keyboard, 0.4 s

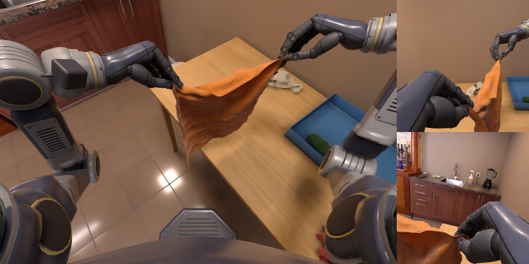R 209 272 361, -63 78 -1, -48 -38 79, 0, tips 15 48 121, 22 55 125, 4 55 125, -13 50 122, -27 51 109. L -53 272 274, 62 78 5, -41 38 -83, 0, tips 16 -48 123, 25 -52 126, 4 -45 124, -12 -46 122, -28 -49 110. Base. Head 0 60. Camera 1522, 0 87 50, 100 0 0

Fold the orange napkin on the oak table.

R> d40 f7 w31 i2 q3 L> d53 f7 s19 i2 j1
